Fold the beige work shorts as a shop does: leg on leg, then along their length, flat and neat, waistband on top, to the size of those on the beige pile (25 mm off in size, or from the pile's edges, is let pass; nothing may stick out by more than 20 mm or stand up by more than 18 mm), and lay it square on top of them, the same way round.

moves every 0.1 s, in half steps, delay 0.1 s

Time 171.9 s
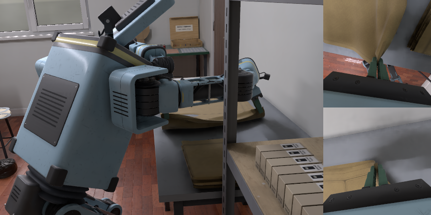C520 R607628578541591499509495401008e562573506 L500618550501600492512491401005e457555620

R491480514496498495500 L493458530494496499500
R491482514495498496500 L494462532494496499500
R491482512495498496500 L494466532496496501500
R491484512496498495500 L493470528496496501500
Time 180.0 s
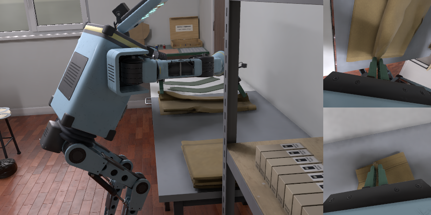C520 R605632645547580462486465407008e544576598 L494629668503584446505446416005e438579752

R498510501497500500500 L503522508497498500500e491514502
R500508503497500500500 L504520505496500498500
R500508500 L504518505
L502508503497500500500
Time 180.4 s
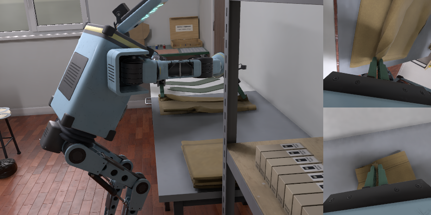C520 R605634645547579461486463408008e543577599 L495634670504582443505443418005e436582752

R500502500
hold
hold
R500496497 L500490493
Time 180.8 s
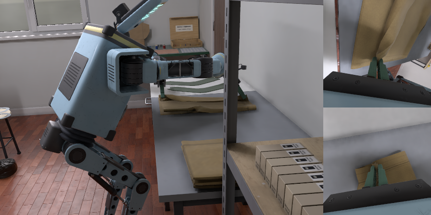C520 R605634645547579461486463408008e543578600 L495635670504582442505442418005e435583752

R500492497 L500480487
R501490494 L501472482
R500488493503500500500 L500468480497500500500
R501486492 L500462477
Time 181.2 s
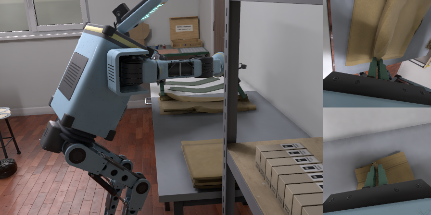C520 R605632644547579461486464408008e543577599 L495630667504582442505442419005e437581752

R501484492503498500500 L499458473497500500500
R502484489 L500456470496500501500
R500484487503498500500 L500456467496500501500e522478493
R502484489503498500500 L501456464
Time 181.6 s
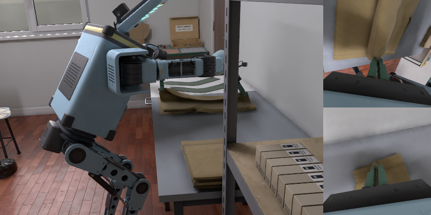C520 R605629642547580463487465407008e546575594 L495621661504580440505440420005e440579751

R500480487503498500500e509482476 L498454461497500500500
R500480487503498500500e508480474 L500452460494500499500
R502480486506498501500 L500452457494500499500
R501482484 L499454456494500499500
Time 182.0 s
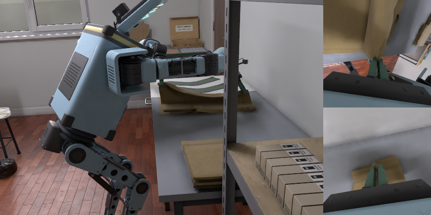C520 R605625639548581466488468406008e548572589 L495611653504578438505438422005e446574749

R501480484503498500500 L498454454494502499500
R501480484504498502500 L499456453494502499500
R500482483506498501500 L499458453496500501500
R500484483504498499500 L499464453496500501500
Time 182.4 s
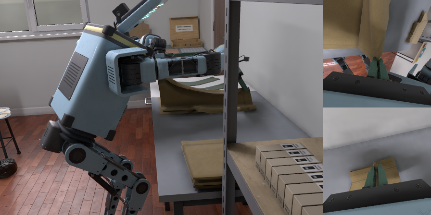C520 R606620636547583470490471405008e549569583 L495602643504576435504435424005e453570745

R501484484503498500500 L499468453494500499500e532478476
R501484484504498502500 L501474454494500499500e529480478
R501488484506496501500 L500476457494500499500e525486481
R501490484 L500480460493500500500e524494479
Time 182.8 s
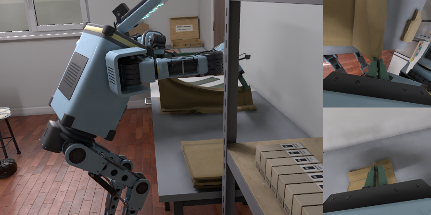C520 R606617633548584473492474404008e551568577 L495595633504574433504433426005e460565740

R500492487503498500500 L499486463493500500500e521494481
R500492490503498500500 L500488467494500499500e520494483
R500494490503498500500 L501490474
L501494484497500500500
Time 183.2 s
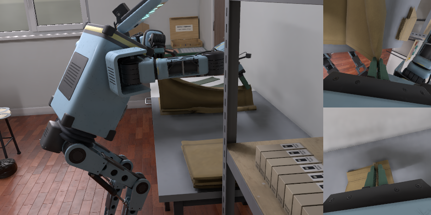C520 R605615630548584476494476403008e551567572 L495592625504571430504430429005e465563735

hold
hold
hold
hold
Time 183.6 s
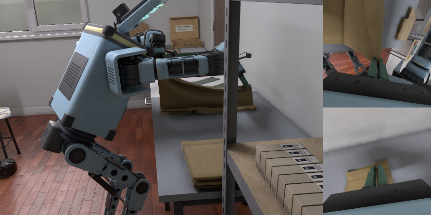C520 R606615629548584477494477403008e551567570 L495592624504571429504429430005e466563734

hold
hold
hold
hold
